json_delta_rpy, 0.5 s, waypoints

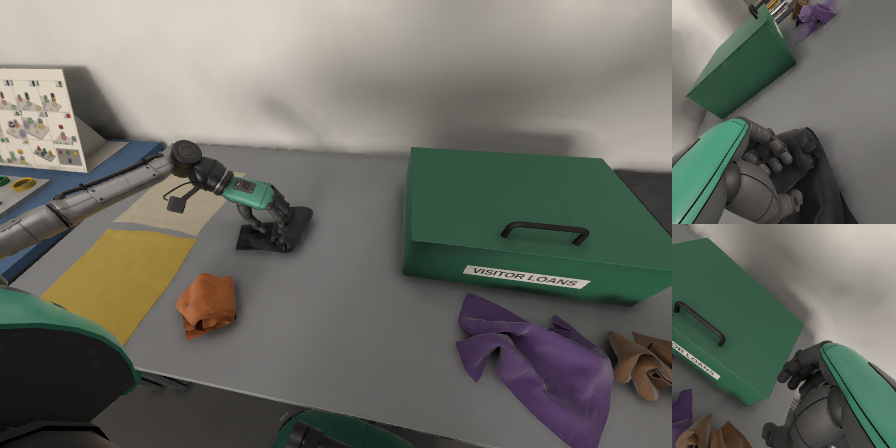R 427 -374 283, 0 0 -100, 98 21 0, 47, tips 15 16 124, 21 78 125, 4 78 125, -13 78 122, -27 80 109. L 461 319 36, 4 -14 -99, -25 96 -15, 29, tips 15 -25 124, 21 -70 125, 4 -69 126, -12 -69 122, -28 -71 110. Base. Head 19 40. Camera 140 27 479, 63 25 -74, 32 -95 -5

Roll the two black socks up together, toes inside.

{"right": {"position": {"x": -0.1, "y": 0.1, "z": 0.1}, "thumb": {"thumb_x": 0.1, "thumb_y": -0.2, "thumb_z": 0.0}, "index": {"index_x": 0.0, "index_y": 0.1, "index_z": 0.0}, "middle": {"middle_x": 0.0, "middle_y": 0.1, "middle_z": 0.0}, "ring": {"ring_x": 0.0, "ring_y": 0.1, "ring_z": 0.0}, "little": {"little_x": 0.1, "little_y": 0.2, "little_z": 0.0}}, "left": {"position": {"x": -1.1, "y": 3.1, "z": 5.1}, "rotation": {"roll": 19.2, "pitch": 5.1, "yaw": 0.5}, "grip": 0.48, "thumb": {"thumb_x": -0.1, "thumb_y": 7.7, "thumb_z": 0.0}, "index": {"index_x": 0.0, "index_y": -11.0, "index_z": 0.0}, "middle": {"middle_x": 0.0, "middle_y": -7.3, "middle_z": 0.0}, "ring": {"ring_x": 0.0, "ring_y": -7.8, "ring_z": 0.0}, "little": {"little_x": -0.1, "little_y": -8.0, "little_z": 0.0}}}
